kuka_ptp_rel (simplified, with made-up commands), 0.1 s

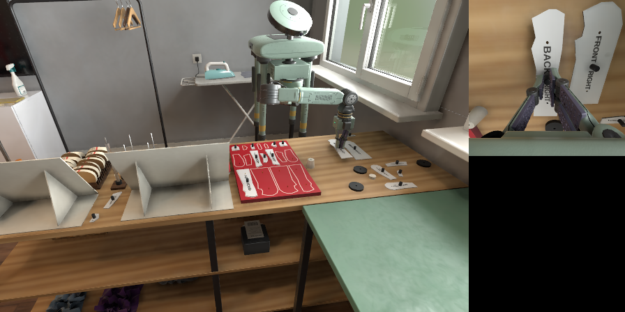R joints 37 106 -84 127 -74 85 -91, 560 179 47, 0 0 -100, 0 100 0, 9. Torso joints 552. Base. Camera 1706 -427 666, -87 5 -49, 8 100 -4

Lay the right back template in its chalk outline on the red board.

PTP_REL {A1 1.55, A2 0.83, A3 0.56, A4 -1.07, A5 1.04, A6 0.32, A7 3.36}
GRIP(0.0)
